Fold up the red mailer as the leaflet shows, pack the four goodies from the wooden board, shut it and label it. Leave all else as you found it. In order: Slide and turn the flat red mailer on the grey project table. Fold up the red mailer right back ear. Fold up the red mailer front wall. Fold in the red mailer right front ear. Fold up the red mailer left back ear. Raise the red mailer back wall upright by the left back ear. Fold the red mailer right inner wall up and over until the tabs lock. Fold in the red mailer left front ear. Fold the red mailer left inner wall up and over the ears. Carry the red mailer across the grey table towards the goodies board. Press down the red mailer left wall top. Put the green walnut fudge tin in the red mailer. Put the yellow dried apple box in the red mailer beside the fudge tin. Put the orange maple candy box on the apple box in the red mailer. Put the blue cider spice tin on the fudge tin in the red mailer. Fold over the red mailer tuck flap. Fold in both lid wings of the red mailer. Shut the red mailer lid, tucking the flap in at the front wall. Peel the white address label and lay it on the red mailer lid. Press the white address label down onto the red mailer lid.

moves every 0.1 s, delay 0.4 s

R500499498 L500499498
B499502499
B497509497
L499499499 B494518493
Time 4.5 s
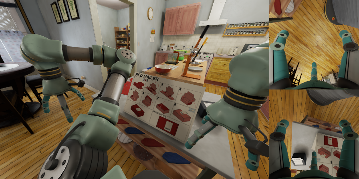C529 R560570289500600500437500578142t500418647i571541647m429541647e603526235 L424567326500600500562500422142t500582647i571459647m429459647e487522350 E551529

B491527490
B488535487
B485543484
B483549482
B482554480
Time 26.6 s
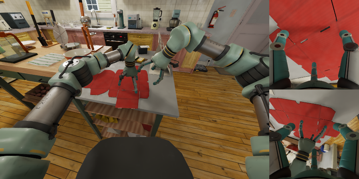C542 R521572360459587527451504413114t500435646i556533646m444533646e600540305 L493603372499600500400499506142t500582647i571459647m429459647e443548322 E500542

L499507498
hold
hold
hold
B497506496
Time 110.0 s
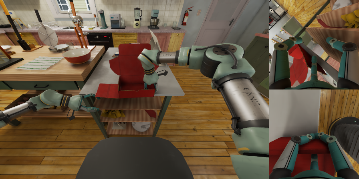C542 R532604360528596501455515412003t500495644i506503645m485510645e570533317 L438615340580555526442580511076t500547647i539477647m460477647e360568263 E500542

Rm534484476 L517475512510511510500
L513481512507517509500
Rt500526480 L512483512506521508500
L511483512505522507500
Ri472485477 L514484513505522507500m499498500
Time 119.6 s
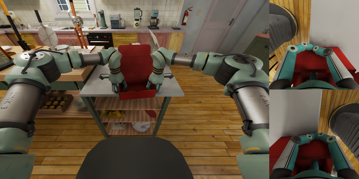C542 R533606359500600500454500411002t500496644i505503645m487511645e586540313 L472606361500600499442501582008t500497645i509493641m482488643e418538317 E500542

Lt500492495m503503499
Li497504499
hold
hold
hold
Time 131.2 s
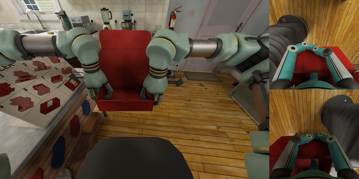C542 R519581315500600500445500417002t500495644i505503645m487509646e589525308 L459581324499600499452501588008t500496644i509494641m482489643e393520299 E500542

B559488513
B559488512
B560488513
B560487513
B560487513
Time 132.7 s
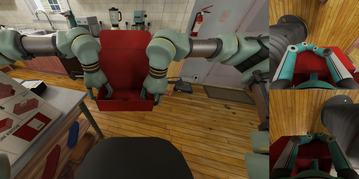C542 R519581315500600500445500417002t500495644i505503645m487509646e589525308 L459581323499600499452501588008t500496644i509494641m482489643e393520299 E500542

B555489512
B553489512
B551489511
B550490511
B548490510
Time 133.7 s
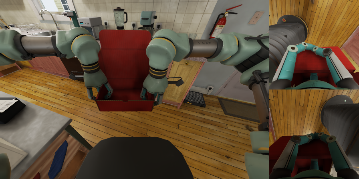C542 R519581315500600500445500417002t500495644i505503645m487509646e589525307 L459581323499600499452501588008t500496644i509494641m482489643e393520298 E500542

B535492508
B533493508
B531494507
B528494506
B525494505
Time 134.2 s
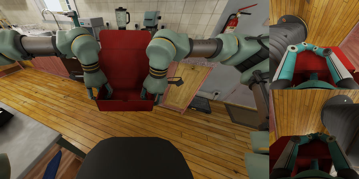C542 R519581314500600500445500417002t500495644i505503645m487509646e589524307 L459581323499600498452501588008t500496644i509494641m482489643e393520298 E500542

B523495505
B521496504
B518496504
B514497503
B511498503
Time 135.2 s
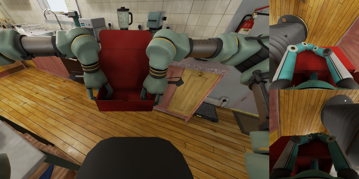C542 R519581314500600500445500417002t500495644i505503645m487509646e589524308 L459581323499600499452501588008t500496644i509494641m482489643e393520299 E500542

B515494520
B523491530
B531489539
B538486547
B543484554
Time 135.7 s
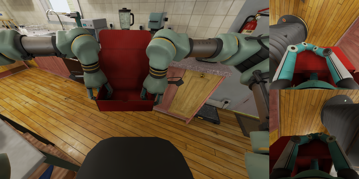C542 R519580315500600500445501417002t500495644i505503645m487509646e589525309 L459581324499600499452501588008t500496644i509494641m482489643e394520300 E500542

B547483560
B551483565
B554482568
B556481570
B556480571
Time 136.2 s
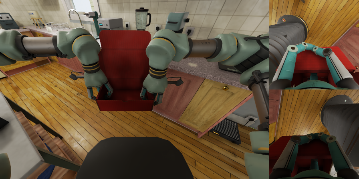C542 R519581315500600500445500417002t500495644i505503645m487509646e588525308 L458581324499600499452501588008t500496644i509494641m482489643e393520299 E500542

B555481570
B553482567
B551483563
B547483559
B541485553
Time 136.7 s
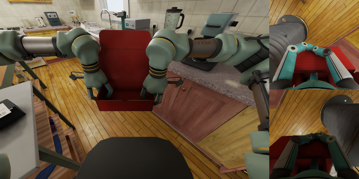C542 R519581315500600500445500417002t500495644i505503645m487509646e588525307 L458581323499600498452501588008t500496644i509494641m482489643e393520299 E500542

B535487545
B528490536
B521492527
B513495517
B506497508
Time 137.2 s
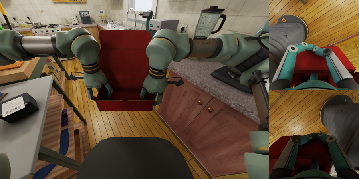C542 R519581314500600500445500417002t500495644i505503645m487509646e588524307 L458581323499600498452501588008t500496644i509494641m482489643e393520298 E500542

B504499504
B508498508
B515497515
B522496522
B528495528
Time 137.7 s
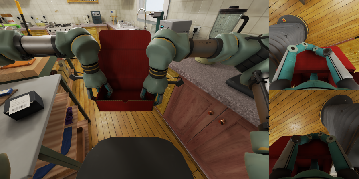C542 R519581314500600500445500417002t500495644i505503645m487509646e589524308 L459581323499600499452501588008t500496644i509494641m482489643e393520299 E500542

L501499501500500499500 B534494534
L501498499 B539493539
B543493544
B547492548
B550492551
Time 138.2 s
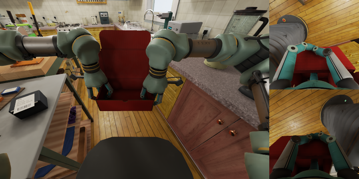C542 R519581315500600500445500417002t500495644i505503645m487509646e589525308 L459581324499600499452501588008t500496644i509494641m482489643e393520299 E500542

B553492554
L501498499 B555492556
B557491557
B557491557
B556491557
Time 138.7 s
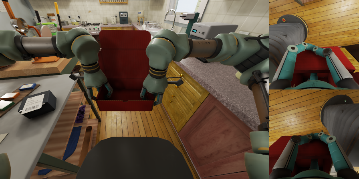C542 R519581315500600500445500417002t500495644i505503645m487509646e588525308 L458581324500600499452501588008t500496644i509494641m482489643e393520299 E500542

B554492556
B553492553
B550492550
B546492547
B542493543
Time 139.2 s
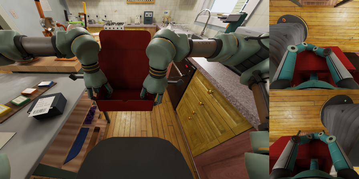C542 R519581315500600500445500417002t500495644i505503645m487509646e588525307 L458581323500600499452501588008t500496644i509494641m482489643e393520298 E500542

B537494538
B532495532
B526495526
B520496520
B513497514
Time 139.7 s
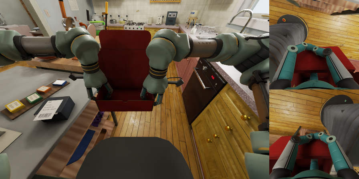C542 R519581314500600500445500417002t500495644i505503645m487509646e588524307 L458581323500600499452501588008t500496644i509494641m482489643e393520298 E500542

B506499507
B503499504
B506496507
B512491513
B518487521
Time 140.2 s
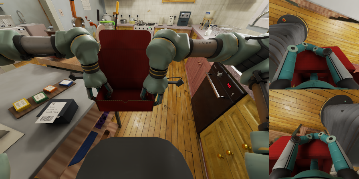C542 R519581314500600500445500417002t500495644i505503645m487509646e589524307 L459581323500600498452501588008t500496644i509494641m482489643e393520298 E500542

B525483527
B531480534
B536477539
B540474545
B545471550
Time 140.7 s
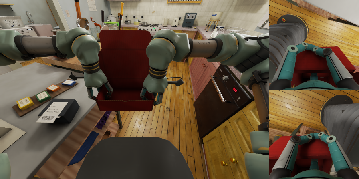C542 R519581315500600500445500417002t500495644i505503645m487509646e589525309 L459581324500600499452501588008t500496644i509494641m482489643e394520300 E500542

B549469554
B552467557
B555465560
B557464562
B558464564
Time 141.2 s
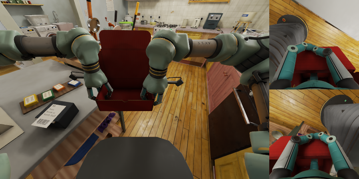C542 R519581315500600500445500417002t500495644i505503645m487509646e589525309 L459581324500600499452501588008t500496644i509494641m482489643e393520300 E500542

B558464564
B558464564
B557464563
B556465561
B553467558
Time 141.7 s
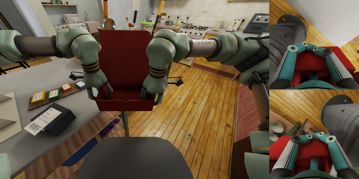C542 R519581315500600500445500417002t500495644i505503645m487509646e588525308 L458581324500600499452501588008t500496644i509494641m482489643e393520299 E500542

B550468555
B546470551
B542473546
B537476541
B532479536
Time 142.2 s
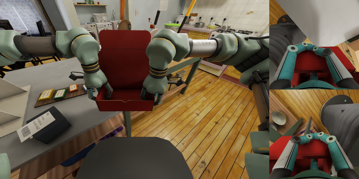C542 R519581315500600500445500417002t500495644i505503645m487509646e588525307 L458581323500600499452501588008t500496644i509494641m482489643e393520298 E500542

B526483530
B520486523
B514490516
B508494509
hold
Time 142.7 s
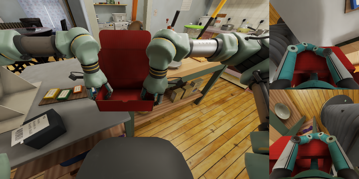C542 R519581314500600500445500417002t500495644i505503645m487509646e588524307 L458581323500600498452501588008t500496644i509494641m482489643e393520298 E500542

hold
hold
hold
hold
hold
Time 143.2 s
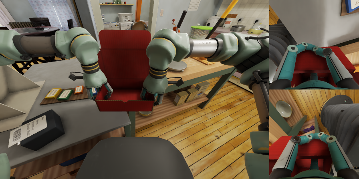C542 R519581314500600500445500416002t500495644i505503645m487509646e589524307 L459581323500600499452501588008t500496644i509494641m482489643e393520298 E500542

hold
hold
R491500496 L491500495500500500500
R480502493 L480502493
R467506489 L467506489
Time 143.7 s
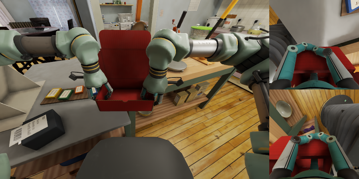C542 R519581315500600500445500417002t500495644i505503645m487509646e589525308 L459581323500600499452501588008t500496644i509494641m482489643e393520299 E500542

R460511487t500518488i475486479m525483481 L460510487m522514486
R460518487t500516490i478488483m522485484 L460517486
R464524488 L464524487
R468530489 L469529489
R472532491m523485484 L473531490
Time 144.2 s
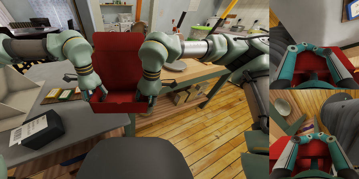C542 R510583312500600500445500416003t500495644i505503645m487509646e579526312 L449583321500600498453501588008t500496644i509494641m482489643e385523293 E500542

R478532492 L478531492
R483530494 L484529493
R491526496 L491526496
R496522498 L497522497500499500500
R500517498t500518489i476487481m524484483 L501516499
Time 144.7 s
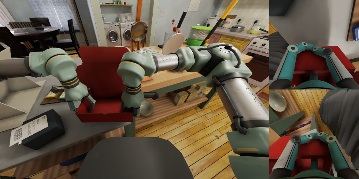C542 R496596308500600500445500416003t500494645i506502645m487509646e565534318 L435596316500600498452501588008t500496644i509494641m482488643e373532284 E500542

R501512499t500517490i477488483m523485484 L502512499
R501507499t500518489i476487481m524484483
Rt500520486i473485477m527483479
R501504499t500523484i471484474m530481476
Ri469483472m531481475
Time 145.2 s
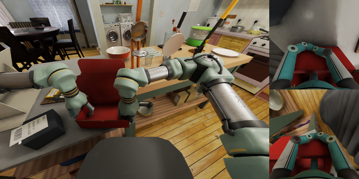C542 R493606307500600500445500416003t500494645i506502645m487509646e562541319 L432606316500600498452501588008t500496644i509494641m482489643e371538283 E500542

Rt500523484
Lt500478482
R501502499 Lt500489490i486510491m517511491
R502501499 Lt500510500i499502501m507506499
L503500499501499500500t500519502i508496505m500501503
Ri470483472 Lt500521503i509494506m499499504
Lt500518502i507494504m499499503
R502501499 L501498499500499500500t500509501
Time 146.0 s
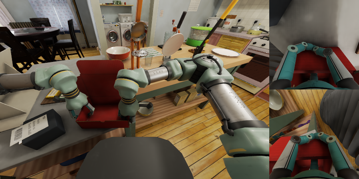C542 R493606308500600500445500416002t500495644i505502645m487509646e562541320 L432607316500600498452502588006t500499644i510495641m482490643e371538284 E500542

L502498499t500503500m499500502
hold
L502498499500499501500m498499502
L502498499
L502498499501499500500m497499501
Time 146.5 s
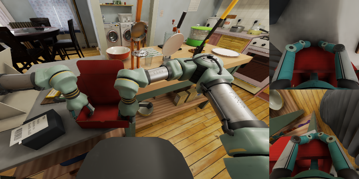C542 R493606307500600500445500416002t500495644i505503645m487509646e562541320 L433607316500600499451501587026t500522647i518489647m482490646e371538283 E500542

L502498500
L502497500
L502495500
L502492500m501500499
L502489500
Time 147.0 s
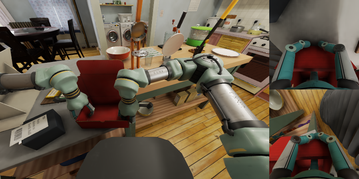C542 R493606307500600500445500416002t500495644i505503645m487509646e562541320 L433606316500600500450500586027t500522646i518489647m481489648e371538284 E500542

L502484500
L501480500e503487499
L501478501
L501480500
L501486500
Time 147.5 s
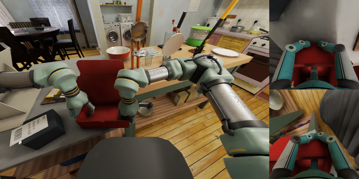C542 R493606307500600500445500416002t500495644i505503645m487509646e562541320 L434603316500600500450500586027t500522646i518489647m481489647e372537284 E500542

hold
hold
hold
hold
hold
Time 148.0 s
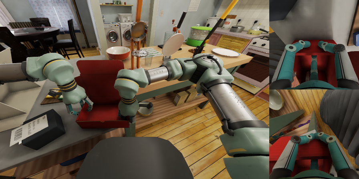C542 R493606307500600500445500416002t500495644i505503645m487509646e562541320 L434596317500600500450500586027t500522646i518489647m482489647e372532283 E500542

L501498498
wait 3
L501490499
L502481499
L503473499
L504472499
L509480499
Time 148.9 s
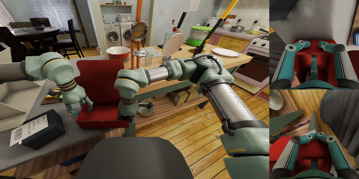C542 R493606307500600500445500416002t500495644i505503645m487509646e562541320 L434596316500600500450500586027t500522646i518489647m482489647e372532283 E500542

L514490500
L514500500
L508506500
L503508499
L501508499
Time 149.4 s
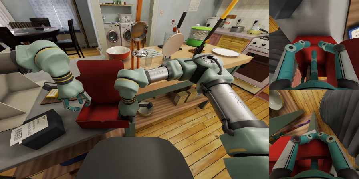C542 R493606307500600500445500416002t500495644i505503645m487509646e562541320 L435586316500600500450500586027t500522646i518489647m482489647e374527283 E500542

L501507499
L501509499
Li501500501
hold
Li501501501
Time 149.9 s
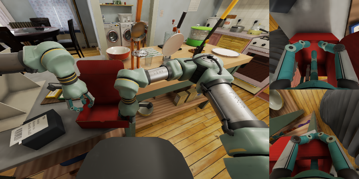C542 R493606308499600500445500416002t500495644i505503645m487509646e562541320 L438588317500600500450500586027t500521646i518489646m482489647e375528285 E500542

Lm501501500
Lt500497500i496503499m505503498
R501499500500500500500 Lt500494498i493505497m509505496
Li493505497
L501507497i495503498
hold
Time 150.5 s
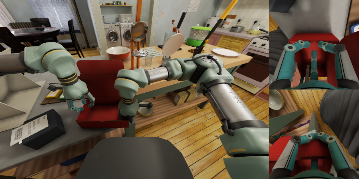C542 R493606308499600500445500416002t500495644i505503645m487509646e562541320 L438589317500600501450499586025t500521646i518489646m483490646e375528286 E500542

R501499499
hold
Ri470484472 Lt500497500
Rt500522483
Rt500520484i472485474m529481476
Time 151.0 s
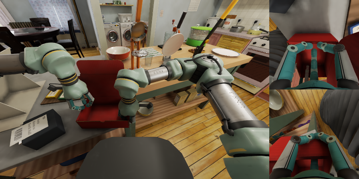C542 R493606307499600500445500416002t500495644i505503645m487509646e562541320 L438589317500600502449498586011t500517644i511494643m490494643e375528285 E500542

Rt500509493i486494490m516490491 L501502496t500505503i508496504m491495504
R501500499500499500500t500497500i502503501m501500500 L501498496t500506504
Rt500496500i504504501m499501500 L501497496t500506504
R501500499500499499500t500495500i504505501m498501500 Lt500505503i504497502
R501500499t500495500i504505500m498502499
Rt500489501i510507501m493503500 Li501499500
Rt500490502i510506501m492503500 L501499499500500500500t500504501
Ri507504501
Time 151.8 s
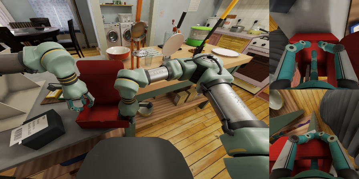C542 R493606307500600500446500416010t500490644i509505646m484511646e562541320 L438588316500600501450500586026t500521647i518490647m482489647e375528285 E500542

Rm499499500 L501499499
Rt500499501m503498500
Ri500499500m505497501
Lt500501500
hold
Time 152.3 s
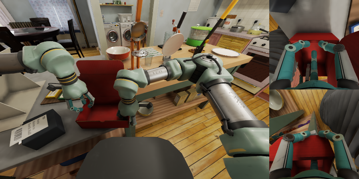C542 R493606307500600500446500416031t500479646i519512647m477514646e561541319 L438588316500600500450500586028t500523647i519489647m482489647e375528285 E500542

R502499500t500501500i499499500 L500499500
R501499500500499501500 L499495501t500500501
L497490502t500499500
R500498499500498501500 L492492507503500498500
R500498499500498500500 L486498511505500495500t500498499
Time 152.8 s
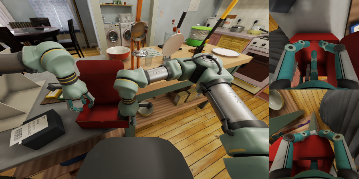C542 R493606307500600500446500416027t500479646i519511647m482511647e562541319 L438588316500600500450500586028t500523647i519489647m482489647e375528285 E500542

R500498499500498500500 L487511511505500495500
R500498499500498500500 L493521507
R500498499500498500500 L499526504
R501497499 L502527503
R501495499500499500500 L502526503
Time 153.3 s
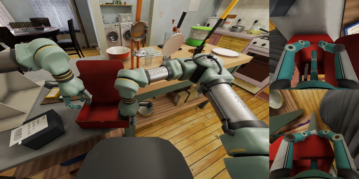C542 R493606308500600500448500414026t500479646i518511647m482511647e562541319 L434587320505600504450499586027t500522647i519489647m482489647e371530281 E500542

R500491498 L501525504
R500485498 L501522505
R500479499 L501520505
R501471499 L501513503
R501464499 L501506501
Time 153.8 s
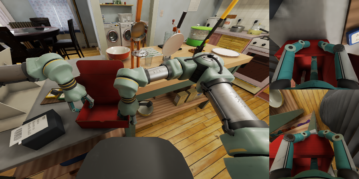C542 R492604307500600500450500413026t500479646i518511647m482511647e562540319 L434600322505600505450498586027t500521647i519489647m482489647e371537282 E500542

R500459498500499501500
R497458497501498502500
R489466494504494504500
R479477491508489507500
R472487489511486510500
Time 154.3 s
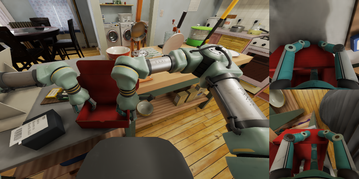C542 R492592307499600500450500413026t500479646i518511647m482511647e562531317 L434606324505600505450498586027t500521647i519489647m482489647e371539284 E500542

R469491488512485511500
R469492487512485512500
R469492487512484511500
R469492487512484511500
R469493488512484511500
